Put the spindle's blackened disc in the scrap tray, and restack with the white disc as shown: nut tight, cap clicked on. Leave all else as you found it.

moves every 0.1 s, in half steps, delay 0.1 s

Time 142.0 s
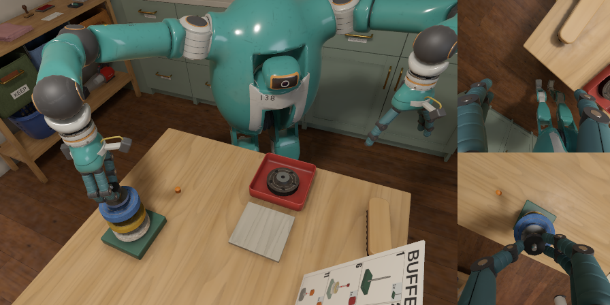C545 R426624352500600500497500400026t500478645i512520646m488522646e403576423 L595633392501600500402501478126t500575645i512426647m488426647e645588445

R500500500500614500500
R500502498500618500500
R500502498500618500500i500492498
R500502498502618500500e502494502
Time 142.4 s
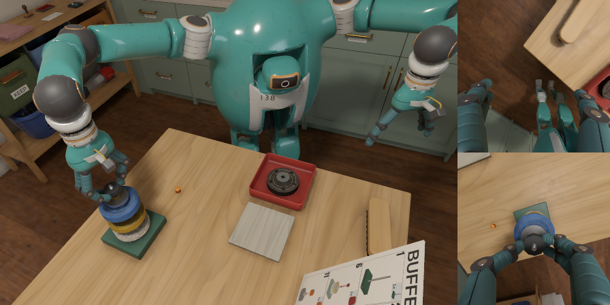C545 R426624352500600499421500438026t500478645i512520646m488521646e403576423 L595633392501600500402501478126t500575645i512426647m488426647e645588445

R500502498502618500500
R500502498500618500500
R498502498500618500500
R498502498500616500500
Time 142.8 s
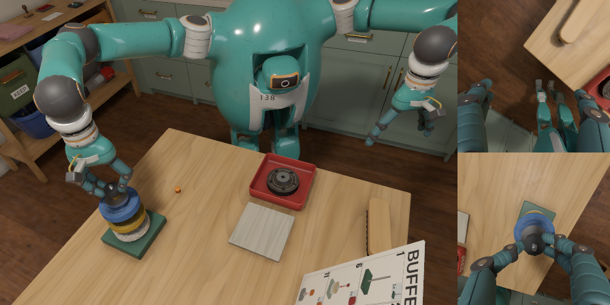C545 R426624352500600499402500522026t500478645i512520647m488521646e404575423 L595633392501600500402501478126t500575645i512426647m488426647e645588445

R498502498502618500500
R498502498502618500500e502492502
R498502498500618500500
R498502498500618500500
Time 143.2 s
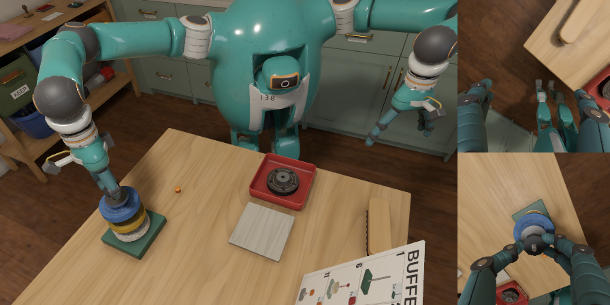C545 R426625352500600500455500589026t500478645i512520647m488522646e404574423 L595634392501600501402501478126t500575645i512426647m488426647e645588445

R498502500500618500500
R498502500502618500500
R498502500502618500500
R498502500500618500500
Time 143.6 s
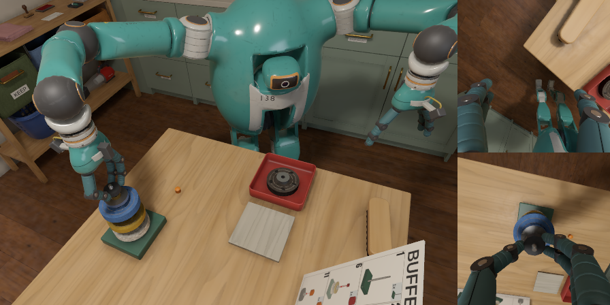C545 R426625352500600500541500591026t500478645i512520647m488522646e404574423 L595633392501600500402501478126t500575645i512426647m488426647e645588445

R498502500500618500500e502492500
R498502500502620500500
R498502500502618500500
R498502500500618500500
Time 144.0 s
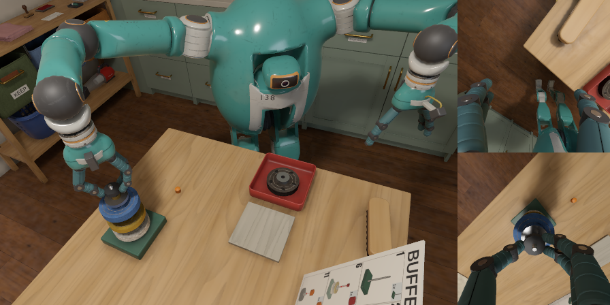C545 R426625352500600500596500526026t500478645i512521647m488522646e404573423 L595633392501600500402501478126t500575645i512426647m488426647e645588445

R500502500500618500500
R500502500500618500500
R500502500502618500500
R500502500502604500500e502492502
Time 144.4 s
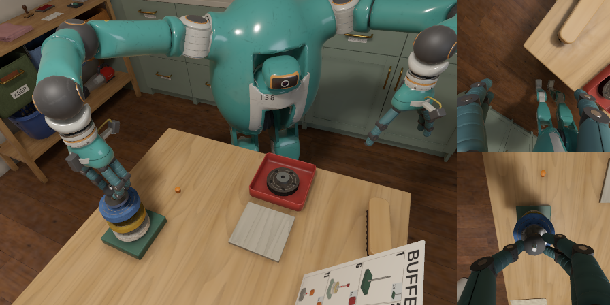C545 R426625352500600500581500442026t500478645i512521647m488522646e404573423 L595633392501600500402501478126t500575645i512426647m488426647e645588445

R500502500500558500500
R500500500500518500500
hold
hold
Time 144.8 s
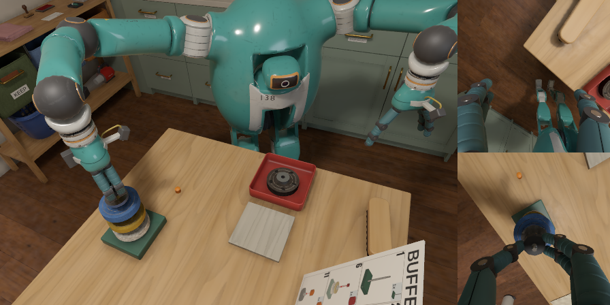C545 R426625352500600500563500423026t500478645i512521647m488522646e404572424 L595633392501600500402501478126t500575645i512426647m488426647e645588445

R500502500500494500500t500508497i500494498m500493498
R500502500500486500500t500502500i500499500m500498500
R500502500500476500500t500499500i500501500m500501500
R500502500500462500500t500498500i500502500m500502500
